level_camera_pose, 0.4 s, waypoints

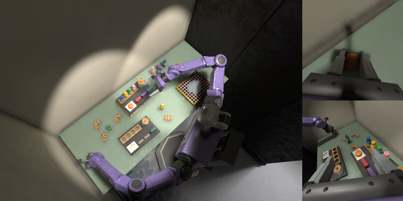R 37 1185 553, -79 45 -43, -42 11 90, 94. L -377 1419 99, -49 87 4, 8 0 100, 39. Base. Camera 1444, 4 93 37, 100 -5 0
R509796388421545457458511590094 L406855275451587504508500600039 B500500500

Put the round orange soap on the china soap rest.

L412846277451587504508500600036
